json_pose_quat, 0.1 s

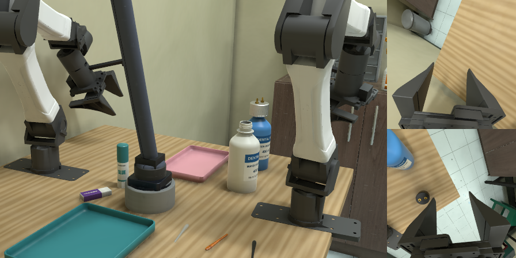R 331 -293 142, 40 7 -92, 87 -33 35, 75. L 319 259 110, 52 -20 -83, -85 -18 -49, 75. Camera -734 -354 403, 90 33 -29, 35 -94 3
{"right": {"position": [0.331, -0.293, 0.142], "rotation": [0.087, 0.795, 0.571, 0.186], "gripper": 0.075}, "left": {"position": [0.319, 0.259, 0.110], "rotation": [0.102, -0.718, 0.633, -0.272], "gripper": 0.075}}

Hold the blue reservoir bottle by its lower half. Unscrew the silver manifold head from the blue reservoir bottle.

{"right": {"position": [0.327, -0.285, 0.157], "rotation": [0.103, 0.744, 0.636, 0.177]}, "left": {"position": [0.320, 0.232, 0.109], "rotation": [0.093, -0.615, 0.734, -0.272]}}
